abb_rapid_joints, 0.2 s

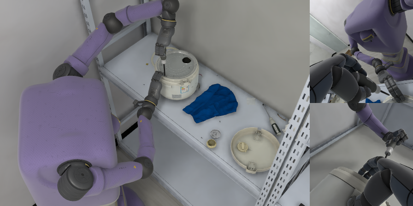R joints 58 -13 -86 70 -71 -36 117, 474 291 144, 60 72 -33, 21 26 94, 53, tips 17 6 106, 26 74 107, 7 74 107. L joints 120 39 -89 65 136 -109 -79, 488 262 357, 5 5 -100, 50 86 7, 21, tips 16 -20 105, 26 -57 106, 7 -57 106. Torso joints 351. Camera 282 -862 1445, 8 61 -79, 98 -20 -6
T_ROB_R: MoveAbsJ [58.3,-12.9,-85.7,70.5,-70.5,-36.3,116.8], vmax, fine, tool0;
T_ROB_R: g_MoveTo 52.6;
T_ROB_R: Set_thumb [16.9,5.5,105.7];
T_ROB_R: Set_index [26.3,73.7,106.7];
T_ROB_R: Set_middle [7.2,73.7,106.7];
T_ROB_L: MoveAbsJ [120.4,38.8,-88.8,65.1,136.3,-109.5,-78.7], vmax, fine, tool0;
T_ROB_L: g_MoveTo 21.4;
T_ROB_L: Set_thumb [16.4,-20.3,105.4];
T_ROB_L: Set_index [26.3,-57.2,106.0];
T_ROB_L: Set_middle [7.2,-57.3,106.0];
Set_torso [351.4];

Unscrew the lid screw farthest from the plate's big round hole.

T_ROB_R: MoveAbsJ [57.8,-11.7,-85.6,73.3,-69.0,-36.6,114.3], vmax, fine, tool0;
T_ROB_R: g_MoveTo 37.8;
T_ROB_R: Set_thumb [18.0,34.6,100.9];
T_ROB_R: Set_index [26.3,54.4,102.6];
T_ROB_R: Set_middle [7.2,63.5,105.6];
T_ROB_L: MoveAbsJ [120.4,39.3,-88.6,66.6,136.5,-108.8,-77.9], vmax, fine, tool0;
T_ROB_L: g_MoveTo 6.4;
T_ROB_L: Set_thumb [20.1,-56.2,89.5];
T_ROB_L: Set_index [26.3,-33.5,94.6];
T_ROB_L: Set_middle [7.2,-44.3,100.7];
